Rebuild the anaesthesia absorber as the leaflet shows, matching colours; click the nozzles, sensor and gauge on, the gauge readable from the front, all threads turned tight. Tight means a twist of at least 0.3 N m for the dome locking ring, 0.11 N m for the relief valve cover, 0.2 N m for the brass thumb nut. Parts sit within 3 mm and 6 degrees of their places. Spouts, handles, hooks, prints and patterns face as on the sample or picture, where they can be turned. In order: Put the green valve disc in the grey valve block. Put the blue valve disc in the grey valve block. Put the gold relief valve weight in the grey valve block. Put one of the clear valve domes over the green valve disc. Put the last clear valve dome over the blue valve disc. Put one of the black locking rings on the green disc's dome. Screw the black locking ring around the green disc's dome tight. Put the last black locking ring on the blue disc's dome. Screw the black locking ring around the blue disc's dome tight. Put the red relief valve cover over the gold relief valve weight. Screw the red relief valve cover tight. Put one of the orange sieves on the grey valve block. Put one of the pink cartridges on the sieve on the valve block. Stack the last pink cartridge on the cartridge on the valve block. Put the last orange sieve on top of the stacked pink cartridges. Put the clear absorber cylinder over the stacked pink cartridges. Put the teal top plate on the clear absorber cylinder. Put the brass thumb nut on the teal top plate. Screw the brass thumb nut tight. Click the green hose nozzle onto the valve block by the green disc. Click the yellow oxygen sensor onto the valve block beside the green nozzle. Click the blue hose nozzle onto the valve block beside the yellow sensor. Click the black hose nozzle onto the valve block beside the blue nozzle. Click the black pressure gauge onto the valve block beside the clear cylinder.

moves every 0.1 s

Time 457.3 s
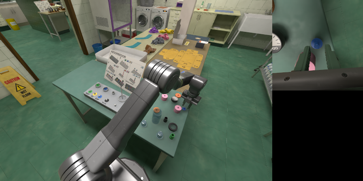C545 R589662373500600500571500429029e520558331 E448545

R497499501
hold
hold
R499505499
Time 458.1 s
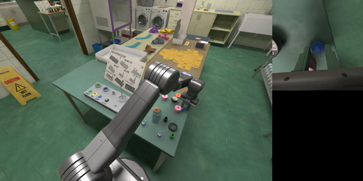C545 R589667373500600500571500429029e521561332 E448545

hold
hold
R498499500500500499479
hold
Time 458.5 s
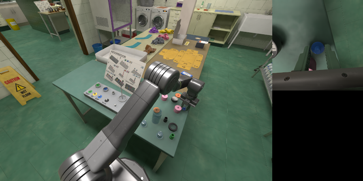C545 R589668373500600500571500429029e521561332 E448545

R499499500500500500500
hold
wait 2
R498500499500500500496
hold
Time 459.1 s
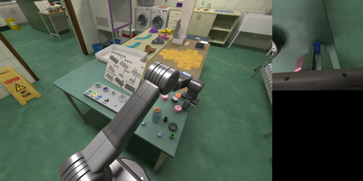C545 R589668373500600500571500429011e521561332 E448545

R499499500500500500504
R499499500
hold
hold
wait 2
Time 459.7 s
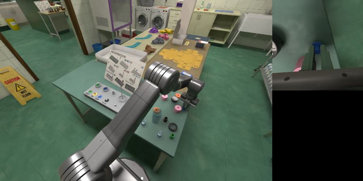C545 R589668373500600500571500429011e521561332 E448545

R498490500
R497479500
R491466502500499500500
R483459505500498500500
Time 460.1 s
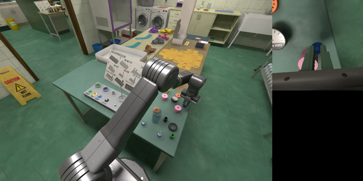C545 R587660374500600500571500430011e518556331 E448545

R469464508500497500500
R456475512500496500500
R447485514500496500500
R444491515500496500500
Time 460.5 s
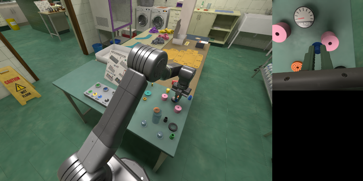C545 R568648379500600500575500434011e506544330 E448545

R444495515500496500500
R444496515500496500500
R444495515500496500500
R444495515500497501500
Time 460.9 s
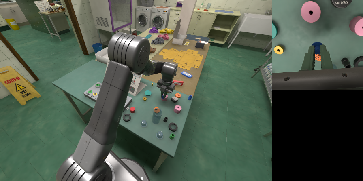C545 R544646386501600500579500439011e492536331 E448545

R444495515500497501500
R445495515500496500500
R445495515500496500500
R444496514500496500500
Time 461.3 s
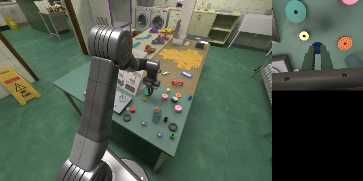C545 R521645393501600500582500443011e480531331 E448545

R444496514500497501500
R445495515500497501500
R445495515500496500500
R445495515500496500500
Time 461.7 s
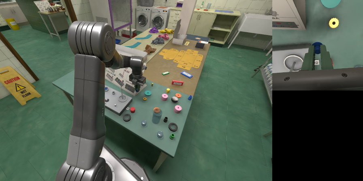C545 R497643399501600500585499447011e467528332 E448545

R445495514500496501500
R445496514500496501500
R445496515501496500500
R445496515501497500500
